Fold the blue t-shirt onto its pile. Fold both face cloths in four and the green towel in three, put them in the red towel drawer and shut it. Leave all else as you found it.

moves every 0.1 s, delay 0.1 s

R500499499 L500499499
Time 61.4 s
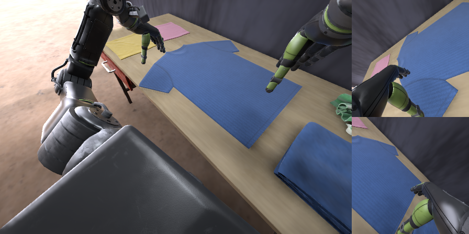C557 R564546311500600500563500578096t515488623i521606624m504606625r487607622l472604602e604531252 L476568375499600501438500422096t515512623i521394624m504394625r487393622l472396602e411571328 E539556

E492499
E471497
E442494
E410491
E381488
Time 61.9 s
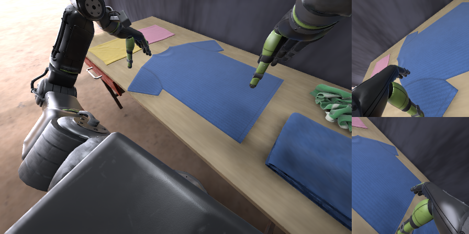C555 R540547325500600500540500592096t515488623i521606624m504606625r487607622l472604602e595531278 L439569363499600500461500408096t515512623i521394624m504394625r487393622l472396602e389571301 E524555

L501498499 E361486
E350485
E349485
E359486
E379488
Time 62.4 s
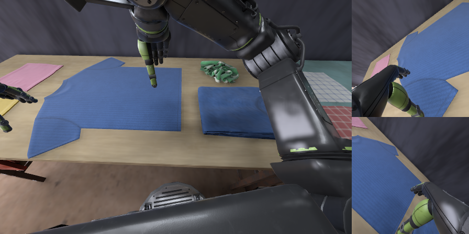C550 R462548325500600500463500593096t515488623i521606624m504606625r487607622l472604602e533533331 L364570279499600500538500407096t515512623i521394624m504394625r487393622l472396602e373573200 E478550

E407491
E441494
hold
R502499500
hold
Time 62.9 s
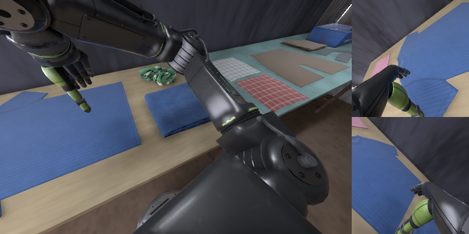C549 R438549311500600500440500580096t515488623i521606624m504606625r487607622l472604602e506533336 L356571241499600500561500421096t515512623i521394624m504394625r487393622l472396602e385573167 E463549

hold
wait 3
E508499
E526497
E552493
E580489
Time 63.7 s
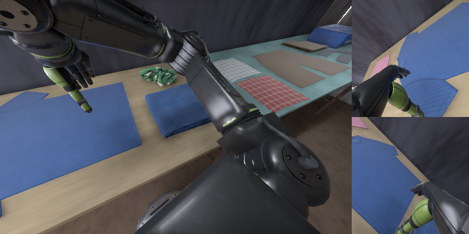C548 R443549314500600500445500583096t515488623i521606624m504606625r487607622l472604602e512533335 L357571249499600500556500417096t515512623i521394624m504394625r487393622l472396602e382573174 E466548

E607486
E631483
E649480
E661479
E667478
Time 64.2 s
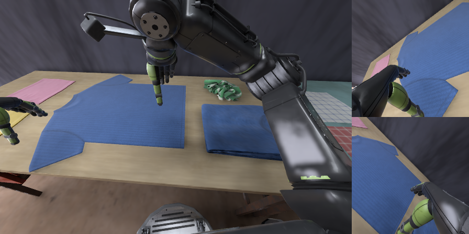C543 R506551331500600500506500600096t515488623i521606624m504606625r487607622l472604602e573535306 L397573331499600500495500400096t515512623i521394624m504394625r487393622l472396602e372575256 E503543

E666478
E659479
E644481
E625484
E601487
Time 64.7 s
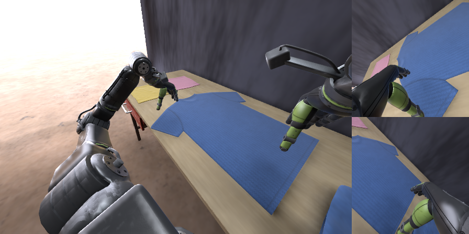C537 R585553284500600500584500554096t515488623i521606624m504606625r487607622l472604602e605538215 L521575371500600501417500445096t515512623i521394624m504394625r487393622l472396602e445578347 E557536

E572491
E542494
hold
hold
hold
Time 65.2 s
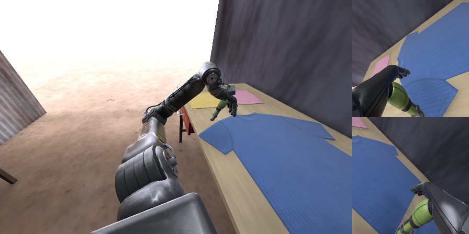C535 R596554261500600500595500532096t515488623i521606624m504606625r487607622l472604602e598538189 L556576361500600501405500467096t515512623i521394624m504394625r487393622l472396602e477578357 E571534

hold
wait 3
R499496499e500496501 L499495499e500497500
R499489499e500490501 L499489499e500491500
R500483499e500484501 L500482499e500484500
R500477499e500479501 L500477498e500479500
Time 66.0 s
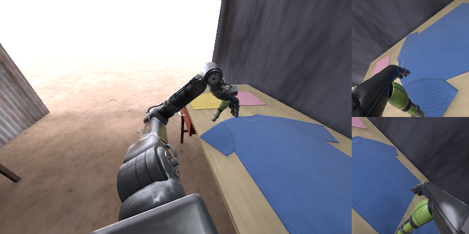C535 R596554260500600500595500531096t515488623i521606624m504606625r487607622l472604602e598538189 L556576361500600501405500468096t515512623i521394624m504394625r487393622l472396602e477578357 E572534

R499473498e499475502 L500472498e500475501
R499474498e499476501 L500473499e500476501
R499478499e499479501 L499477499e500479500
R499479499e500480501 L499480499e500481500
R499479499e500480501 L500479499e500481500
